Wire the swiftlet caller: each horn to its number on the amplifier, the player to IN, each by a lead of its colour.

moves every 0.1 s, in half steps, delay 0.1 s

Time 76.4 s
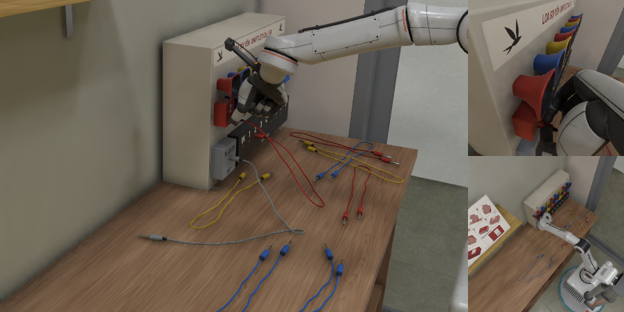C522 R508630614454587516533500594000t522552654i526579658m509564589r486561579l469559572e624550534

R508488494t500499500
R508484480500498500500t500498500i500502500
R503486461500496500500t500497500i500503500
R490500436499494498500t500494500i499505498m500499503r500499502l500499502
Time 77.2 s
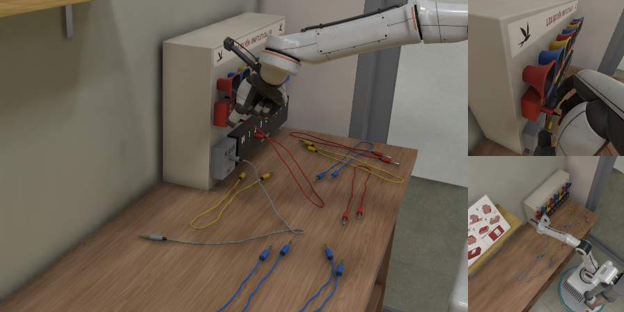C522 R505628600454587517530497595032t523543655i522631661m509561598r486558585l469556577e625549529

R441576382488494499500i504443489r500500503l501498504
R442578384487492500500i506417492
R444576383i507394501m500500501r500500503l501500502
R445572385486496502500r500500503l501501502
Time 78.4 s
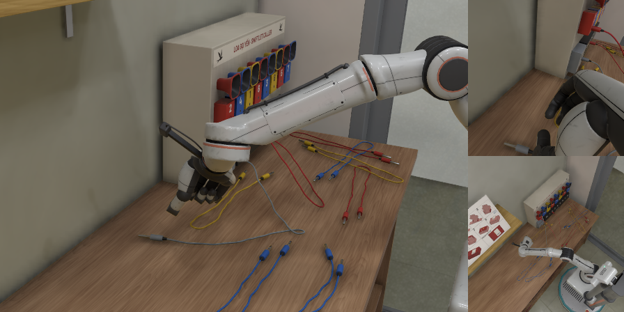C522 R475660542455589510520499598011t524544655i525590657m509562605r486557594l470555585e597569512

R482530467498496501500
R492514484
R500502496
hold
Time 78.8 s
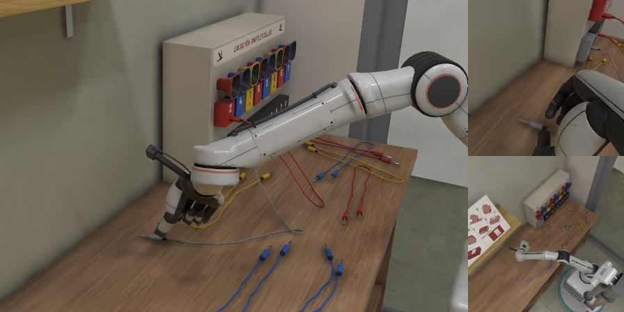C522 R471666536454588508518500598011t524544655i525590657m509562605r486557594l470555585e594572510

hold
hold
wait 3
R502496504
hold
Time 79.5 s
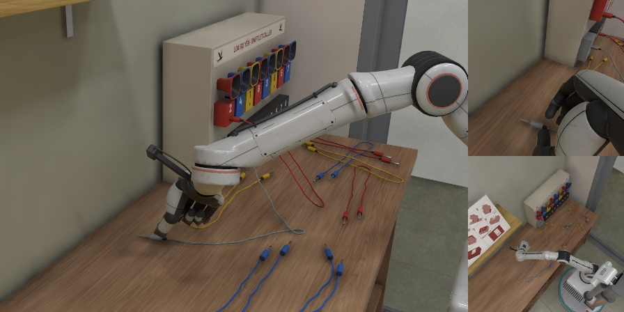C522 R471666536454588508517500598011t524544655i525590657m509562605r486557594l470555585e595572510

R503498501
hold
R498504505500498500500
R493518517500496500500
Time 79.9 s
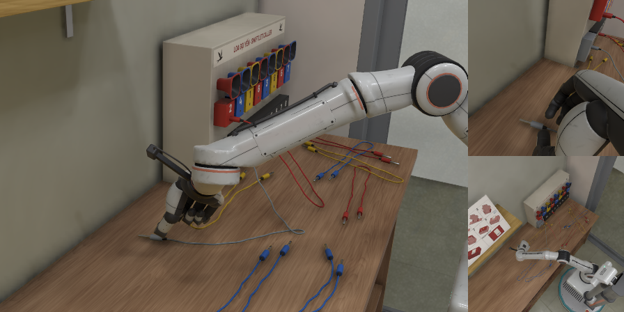C522 R471666536454588508517500599011t524544655i525590657m509562605r486557594l470555585e594572510

R490532525501494502500
R488542526501494502500
R492540520
R498534510500498500500
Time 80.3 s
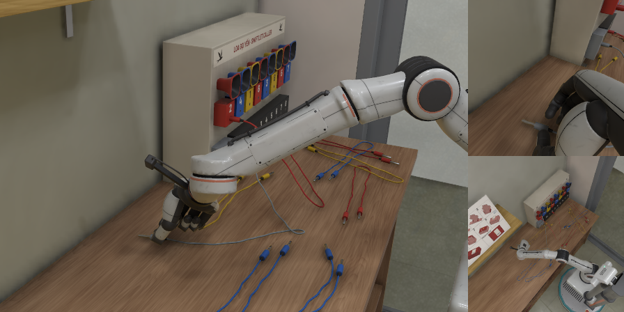C522 R468675541454588506513500599011t524544655i525590657m509562605r486557594l470555585e591576513

R502522504
R503508501
hold
hold
hold
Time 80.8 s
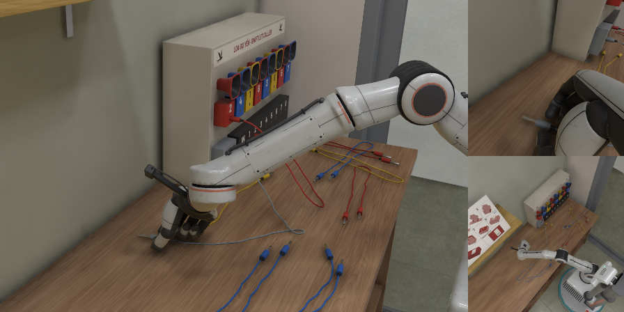C522 R468678541454588506513500599011t524544654i525590656m509562605r486557594l470555585e590577513

hold
R503496501t500507500i500495500
R503496501499500503500
Ri500495500
Rt500502500i500495500
Rt500501500i501495500
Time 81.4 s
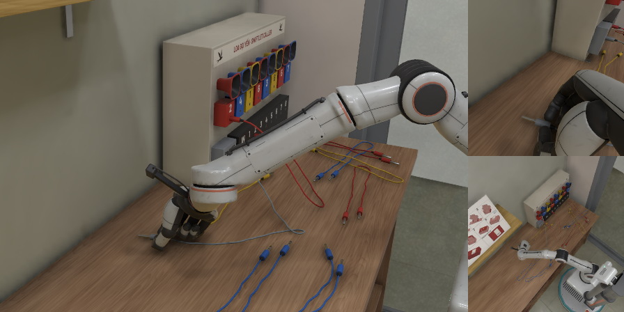C522 R468678541453588506513500599001t524551655i525584657m509561605r486557594l470555585e591577513

Rt500502500i501495500
Rt500498500i500499500
Rt500501499i500498498m500500499r500500499l500500499
Rt501504498i501496497m500500496r500500496l501500496
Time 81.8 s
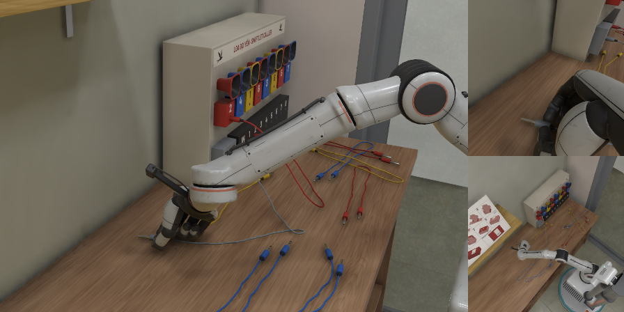C522 R468678541453588506513500599000t524550655i526581657m509561605r486557594l470555584e591577513

Rt501506497i501494497m500500495
Rm500500495r500500496l501501496
Rt501506498i501495498m500500495r500500496l501501496
R503492501t501508497i501494497m500500496r500500496
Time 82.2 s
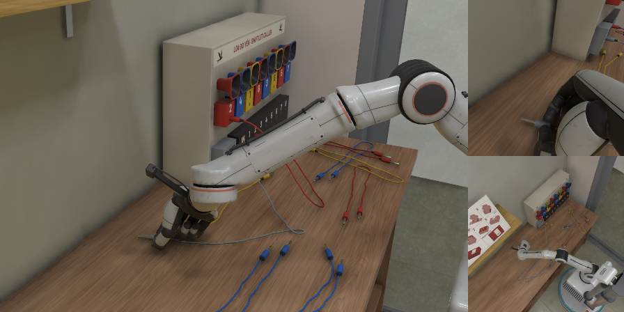C522 R468678541453588506513500599000t525552654i526579656m509562598r486557588l470556579e591577513

R507474505t501509496i501492496m500500496r500501496l500501497
R513450509497502499500t501509496m500500496r500501496l500501497
R525428519497504499500t501510496i501491496m500500496r499501496l500501497
R537416531497504499500m500501496r499501497l500501497
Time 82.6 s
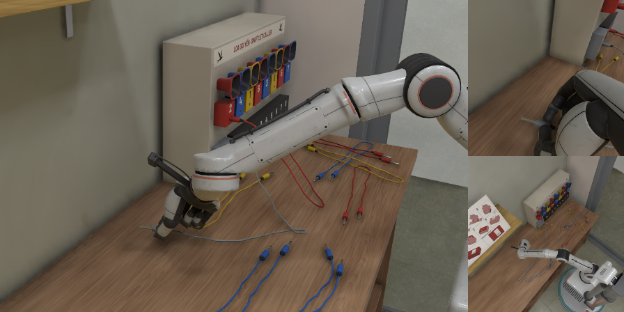C522 R471668543453588506514501599000t524552654i526579656m509562593r486557583l470558575e595571514

R548416539497504499500i502491496r499501497
R554418548497506499500m500502498r500502498l500501498
R557424550497506499500
R560428556496506500500
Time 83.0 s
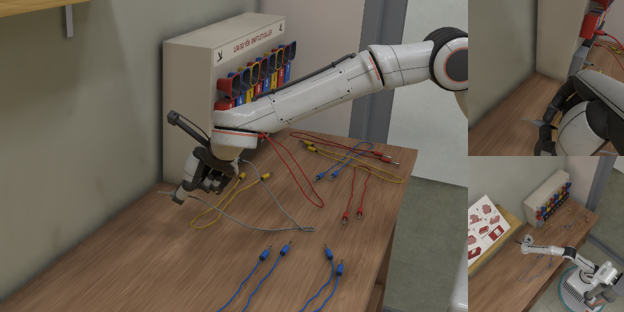C522 R481651553453588505518503598000t524552654i526579656m509564589r486559580l469559572e607559518

R561434557r499502499
R562436561497506499500
R563440563497506499500
R564444565497506499500
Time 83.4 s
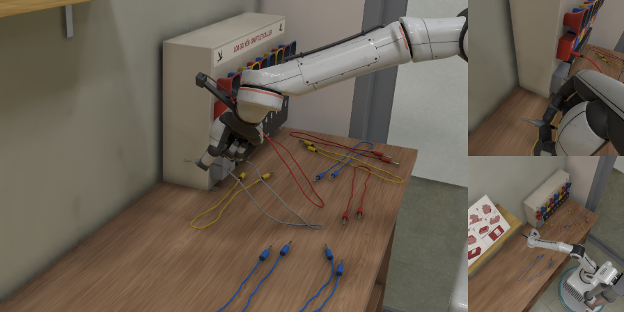C522 R495637566453588505521506598000t524552654i527579656m509564589r485561579l469559572e621550522

R565450567496506497500
R565452571497506499500
R564454574497506499500
R565460575497506499500
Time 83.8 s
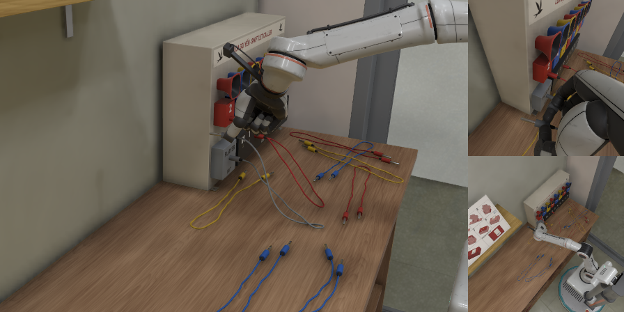C522 R508627581453588504525509596000t524552654i527579656m509564589r485561579l469559572e633545525

R566466577497506499500
R565474580497508499500
R562482583496508500500
R559494587496508500500
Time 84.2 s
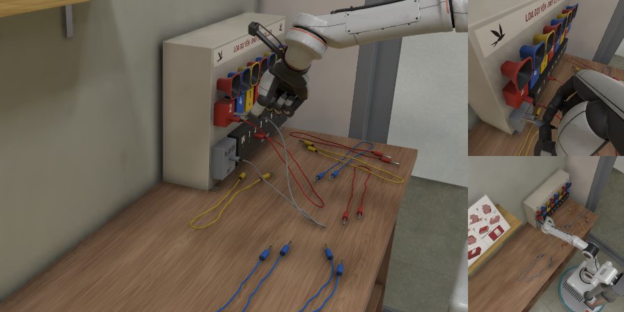C522 R522621599453588503530512595000t524552654i527579656m509564589r485561579l469559572e641543527

R554508590498508501500
R548524586498508501500
R536546580497506499500
R525564575497506499500
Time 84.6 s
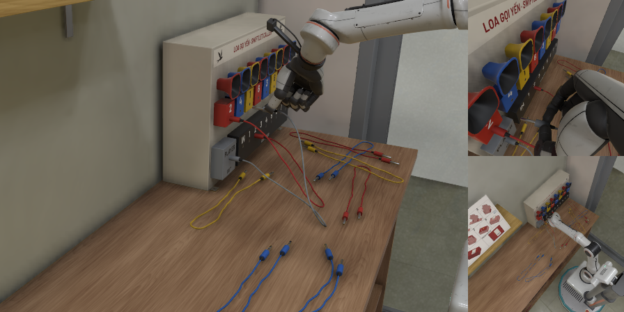C522 R532626618453588502534516593000t524552654i527579656m509564589r485561579l469559572e641544532

R513580565500506500500
R504588549501506502500t502510495
R495592536
R489592528500504500500
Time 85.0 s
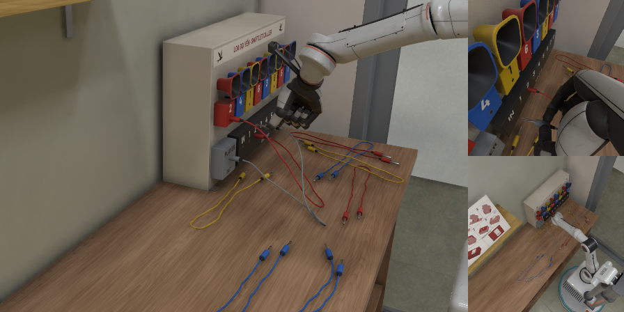C522 R533645630453588502537517591000t525552654i527579656m509564589r485561579l469559572e633548540

R487576515
R490554507
R494528501
hold
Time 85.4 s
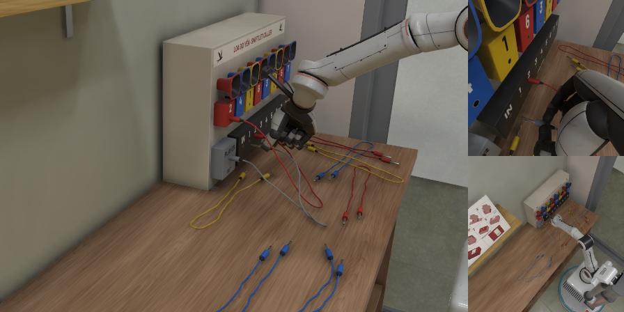C522 R531658633453588502538517591000t525552654i527579656m509564589r485561579l469559572e628551544

hold
hold
hold
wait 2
R501498497
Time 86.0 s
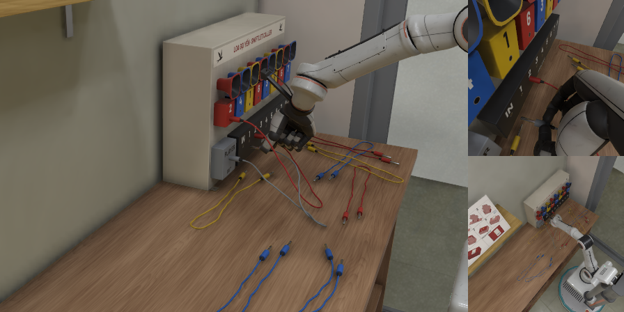C522 R531658633453588503538517591000t525552654i527579656m509564589r485561579l469559572e627551544

hold
hold
hold
R493502503500502500500
R486504507497504499500
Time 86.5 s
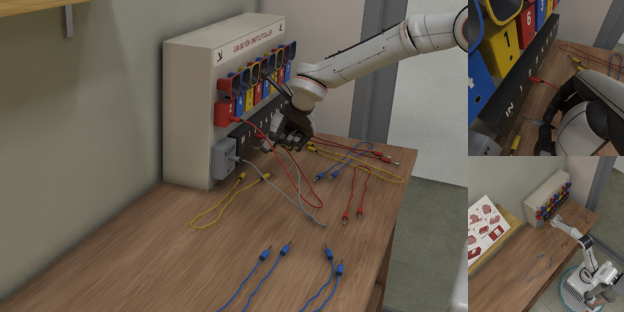C522 R530658632453588503538517591000t525552654i527579656m509564589r485561579l469559572e627552545

R484502508
R484498508500502500500
R484498508
R486498507
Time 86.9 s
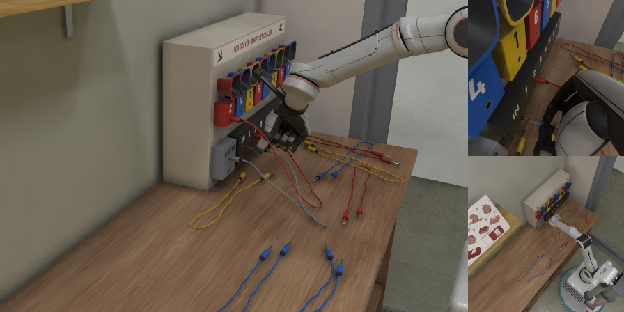C522 R526659634454589503540518590000t525552654i527579656m509564589r485561579l469559572e623554547

R493498503
hold
hold
hold
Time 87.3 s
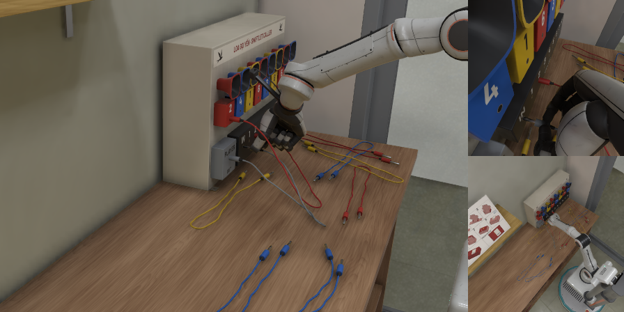C522 R525659635454589503540518590000t525552654i527579656m509564589r485561579l469559572e622555547

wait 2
R498498501501498502500t503516492i502486493m500500501r500500501l500500501
R496496502502496504500t504522487i504480488
R495496503502496504500t504523487r500501500
R493496503503496505500t503520489i504483490m500500499r500501498l501500499
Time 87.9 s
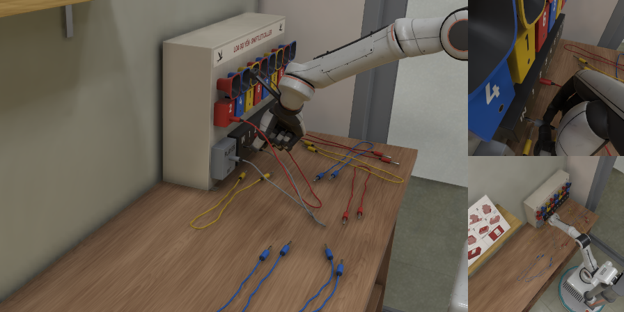C522 R524659635452588503538518591000t525552654i526579656m509564590r486561580l468559573e622555547

R493496503t502516492i502486493m500501497r500501497l500501498
R493496503502498504500t502513494i502489495r500501498
R490496503t503515493i503487494m500500499
R489498501
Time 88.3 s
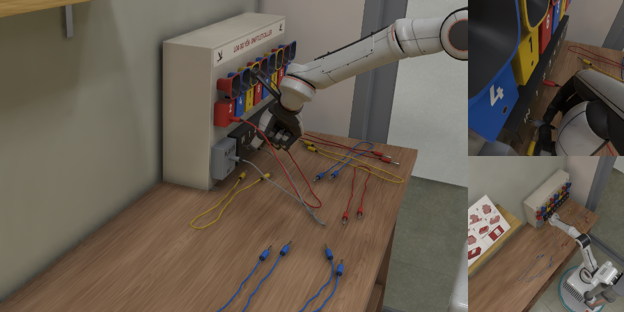C522 R522659636450587503536518592000t525553655i526579657m509565587r486562578l468560571e622555548

R489498501m500500501l501500501
R487496502t503517491i502484491m500500501r500500501
R487496502t503519489i502481489l501499501
R487498502t504521488i503480488
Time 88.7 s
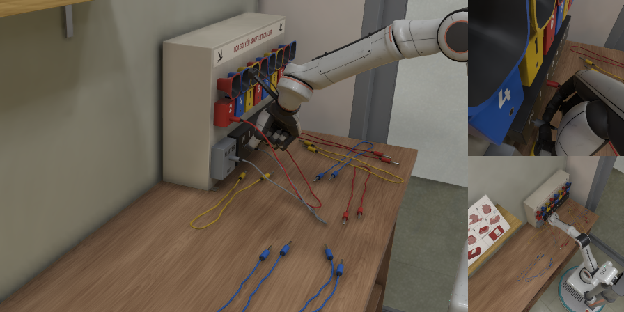C522 R520659637450587503536518592000t525553655i527580657m509565588r486562579l468560572e621556548

R486496502t504523487i503477486
R486496502i502477485
R487498502
R487498502i505478486
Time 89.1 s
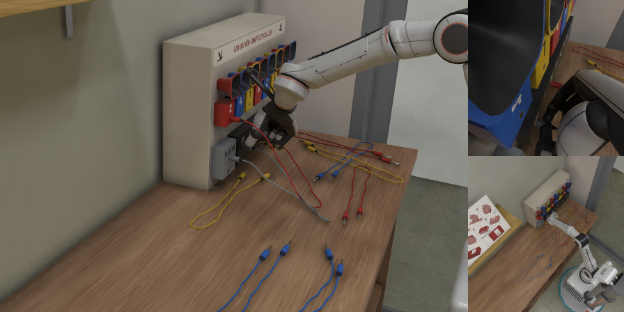C522 R518659637450587503536518591000t523553654i526580657m509564588r486562579l468559572e619557549

R486498502
Rt504522487i505477485
hold
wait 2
R496498500t503511494i503487493
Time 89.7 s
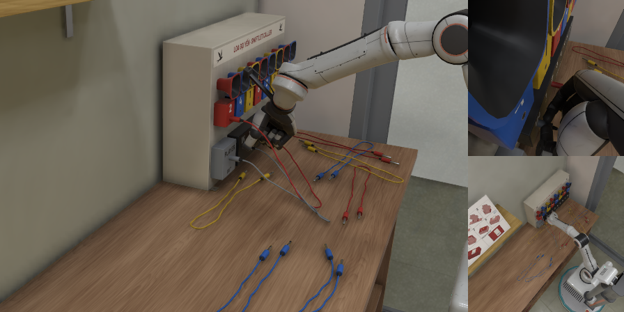C522 R518658638450587503537518591000t522554654i526580657m509564588r486562579l468559572e619558549

R504498498500500500500t501500500i500499500
R505492497t500499500i500501500
R507486497500498500500t499498500i499502500
R513472498502492499500t500497500i500502500
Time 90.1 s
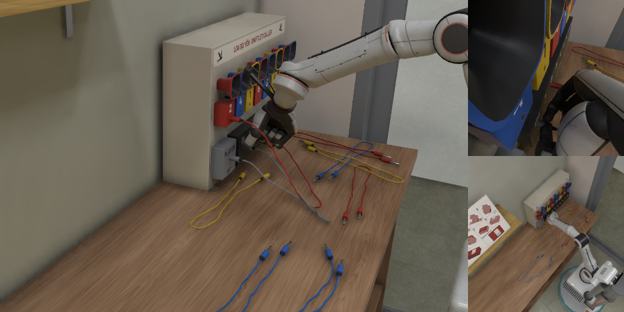C522 R518657637450586503536518591000t522552654i526582658m509564588r486562579l468559572e620557549

R518454500502484499500t500497500i500502499
R523440507504474498500t501492500i499508499m500498506r500498505l501498505
R526432512504468498500t501494500m500499508
R531434514504466498500t501496500m500499508r500497509l501498508
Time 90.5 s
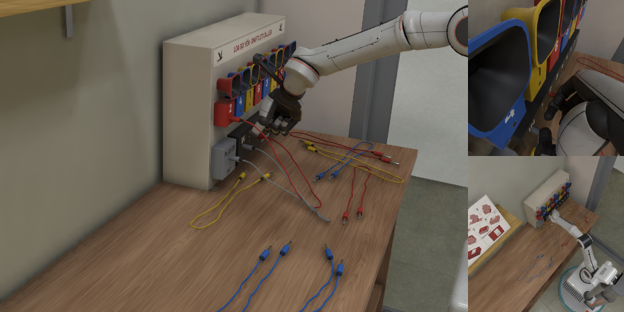C522 R523645638451587496520515597010t523545654i525589657m509563594r486560583l469557576e628552547

R533442513504464500500i500501500m499500509r500499506l500499505
R535456512504464500500m499499508r499501505l500500504
R538466515504464500500t501500501m500500503r500500503l501500502
R542476513503466501500m500500503r500500503l501500502
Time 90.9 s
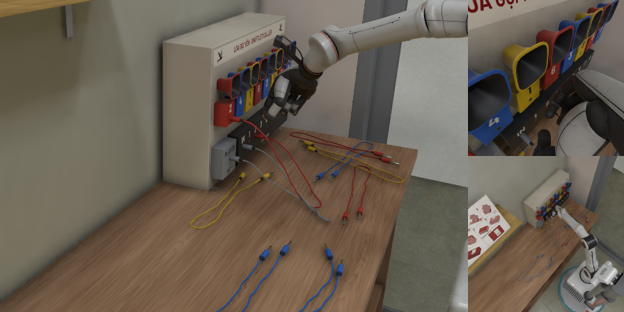C522 R530636641454588486493512599011t524544654i525590657m509562603r486559591l469557582e636549546

R543484511503466501500r500499502l501500502
R546492509504466500500r500499502l500499502
R548500508504466500500
R552510506504466503500r500499501l501499501
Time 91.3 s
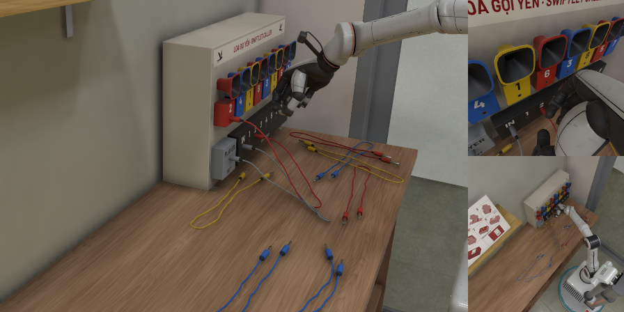C522 R540634643458588477468509594011t524544655i525590657m509562605r486558593l469556584e641548548

R555520505504466503500
R559530503504464503500
R563536501504464503500
R564542498504464503500
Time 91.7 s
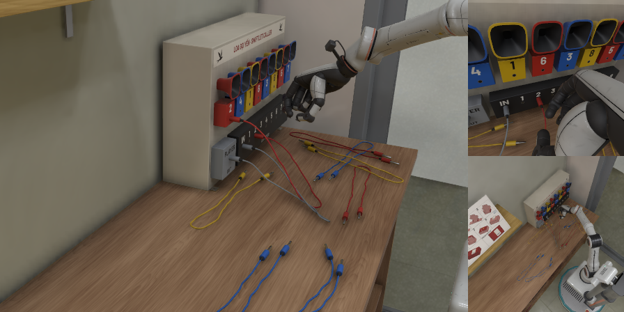C522 R553640644464588469444506583011t524544655i525590657m509562605r486557594l470555585e644549553

R565550498503464501500
R567558497503464501500
R568564494504464503500
R567570492502466504500
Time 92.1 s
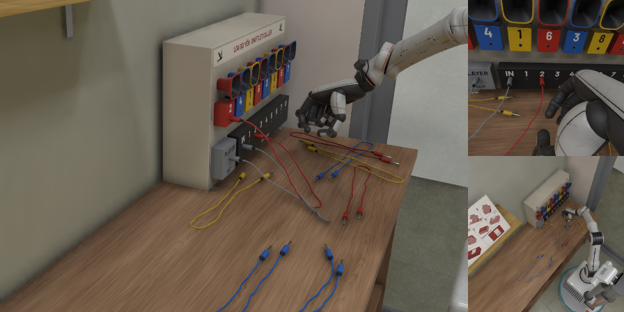C522 R567652643471588463424502564011t524544655i525590657m509562605r486557594l470555585e647552561

R560570491501466502500
R545558492501472502500
R526540494501478502500
R513520494
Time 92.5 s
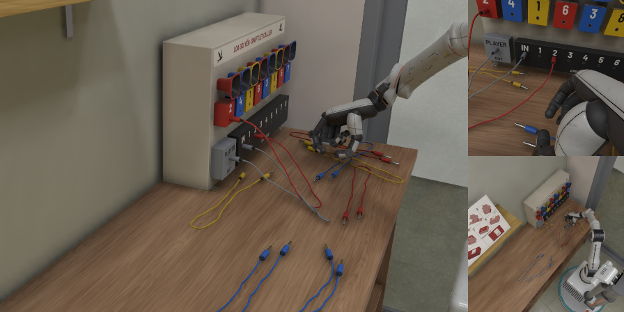C522 R577665641477588459412499547011t524544655i525590657m509562605r486557594l470555585e648558570

R505508496499496498500
R501498497
hold
R499498498
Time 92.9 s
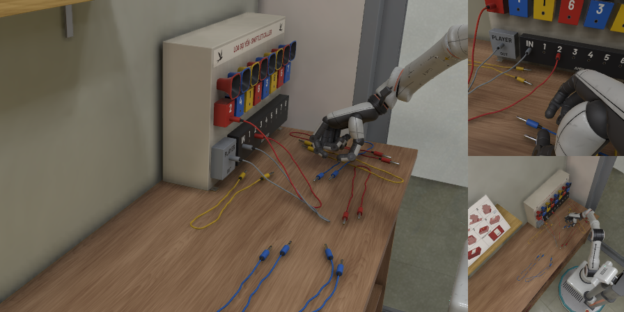C522 R578666641478588458411500546011t524544655i525590657m509562605r486557594l470555585e648559571

R489508492502502499500
R477522484502504499500
R470532479500506500500
R470540479500508500500
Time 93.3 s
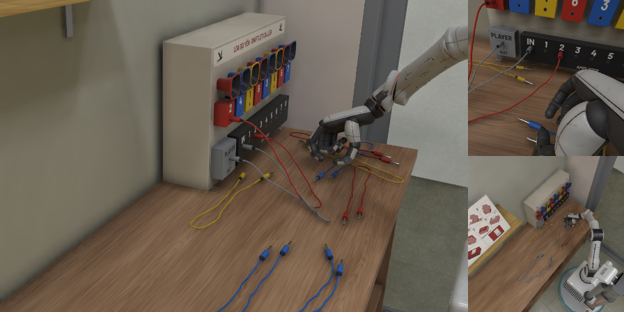C522 R574670638478588459412500548011t524544655i525590657m509562605r486557594l470555585e646559571

R480540485
R491534491
R499518498
R504508498
